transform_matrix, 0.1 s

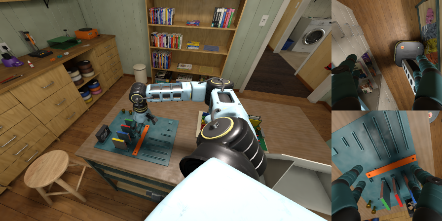R 426 -339 140, 2 0 -100, 3 100 0, 92, tips 19 -54 131, 19 54 131, -19 54 131, -19 -54 131. L 300 357 230, 0 0 -100, 0 -100 0, 112, tips 19 66 131, 19 -66 131, -19 -66 131, -19 66 131. Base. Head -55 44. Camera 99 -68 660, 41 -59 -70, -82 -57 0
right matrix: -0.999 0.029 0.017 0.426 0.029 1.000 -0.005 -0.339 -0.017 -0.004 -1.000 0.140; gripper: 0.092; thumb: 0.019 -0.054 0.131; index: 0.019 0.054 0.131; middle: -0.019 0.054 0.131; ring: -0.019 -0.054 0.131
left matrix: 1.000 0.000 0.003 0.300 0.000 -1.000 0.002 0.357 0.003 -0.002 -1.000 0.230; gripper: 0.112; thumb: 0.019 0.066 0.131; index: 0.019 -0.066 0.131; middle: -0.019 -0.066 0.131; ring: -0.019 0.066 0.131
base: 0.000 0.000 0.000
head: -0.958 0.769

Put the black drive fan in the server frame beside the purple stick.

right matrix: -0.987 -0.162 0.015 0.478 -0.163 0.987 -0.014 -0.279 -0.013 -0.016 -1.000 0.135; middle: -0.019 0.054 0.132; ring: -0.019 -0.054 0.132
left matrix: 1.000 0.000 0.002 0.300 0.000 -1.000 0.001 0.357 0.002 -0.001 -1.000 0.230
